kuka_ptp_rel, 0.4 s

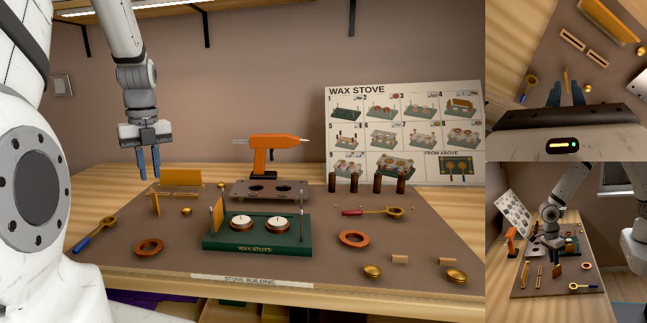R joints -25 33 108 3 40 -23, 520 224 111, -2 2 -100, 72 -69 -3, 20. Torso joints 587. Base. Camera -13 -204 329, 90 33 -30, 32 -94 -6

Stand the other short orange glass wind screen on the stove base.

PTP_REL {A1 -0.36, A2 0.58, A3 0.36, A4 -0.96, A5 -1.19, A6 -0.96}
